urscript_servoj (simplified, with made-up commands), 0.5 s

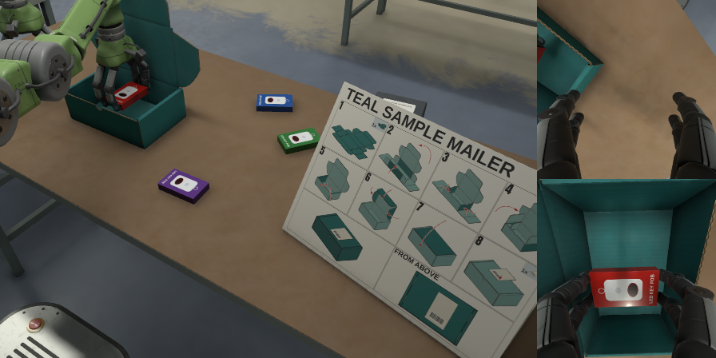R joints -24 7 59 34 136 125 -21, 533 3 846, -1 -1 -100, -100 -2 1, 87, tips 18 -54 147, 18 49 147, -18 49 147, -18 -53 146. L joints 0 -30 85 57 60 -148 10, 452 200 904, 0 -1 -100, -65 76 0, 126, tips 19 73 147, 18 -73 147, -18 -73 147, -18 73 147. Torso joints 697. Base. Camera -156 -833 1494, 63 39 -67, 53 -85 0
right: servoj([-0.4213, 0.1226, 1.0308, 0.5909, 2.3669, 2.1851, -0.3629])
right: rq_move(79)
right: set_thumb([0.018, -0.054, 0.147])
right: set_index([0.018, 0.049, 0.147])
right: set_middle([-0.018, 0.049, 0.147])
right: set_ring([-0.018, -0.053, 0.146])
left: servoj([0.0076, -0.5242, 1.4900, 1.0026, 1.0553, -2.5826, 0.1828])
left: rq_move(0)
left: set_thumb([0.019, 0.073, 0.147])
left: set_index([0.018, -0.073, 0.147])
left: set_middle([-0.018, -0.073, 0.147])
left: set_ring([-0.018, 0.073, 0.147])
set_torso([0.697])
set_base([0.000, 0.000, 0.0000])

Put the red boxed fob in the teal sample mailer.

right: servoj([-0.4155, 0.1402, 0.8942, 0.6188, 2.4592, 2.0288, -0.2739])
right: rq_move(109)
right: set_thumb([0.018, -0.045, 0.148])
right: set_index([0.018, 0.033, 0.147])
right: set_middle([-0.018, 0.032, 0.147])
right: set_ring([-0.018, -0.032, 0.146])
left: servoj([0.0078, -0.5233, 1.4899, 1.0020, 1.0560, -2.5835, 0.1836])
left: set_thumb([0.019, 0.072, 0.147])
set_base([0.000, 0.000, 0.0001])
